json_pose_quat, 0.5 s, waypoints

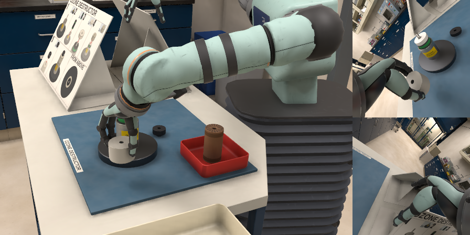R 468 31 1114, 0 0 -100, 100 0 0, 81, tips 13 -10 103, 18 89 104, 3 90 105. L 515 479 956, 0 0 -100, -72 69 0, 45, tips 13 -5 105, 18 -63 105, 3 -62 105. Base. Camera 456 1152 1341, -7 -90 -43, -100 6 3
{"right": {"position": [0.468, 0.031, 1.114], "rotation": [0.000, -0.707, -0.707, 0.001], "gripper": 0.081, "thumb": [0.013, -0.010, 0.103], "index": [0.018, 0.089, 0.104], "middle": [0.003, 0.090, 0.105]}, "left": {"position": [0.515, 0.479, 0.956], "rotation": [0.001, -0.392, 0.920, 0.000], "gripper": 0.045, "thumb": [0.013, -0.005, 0.105], "index": [0.018, -0.063, 0.105], "middle": [0.003, -0.062, 0.105]}, "base": [0.000, 0.000, 0.000]}

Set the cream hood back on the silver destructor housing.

{"right": {"position": [0.469, 0.031, 1.113]}, "left": {"position": [0.511, 0.411, 1.044], "rotation": [-0.002, -0.343, 0.939, -0.001], "gripper": 0.030, "thumb": [0.014, -0.022, 0.104], "index": [0.017, -0.051, 0.103], "middle": [0.003, -0.057, 0.104]}}
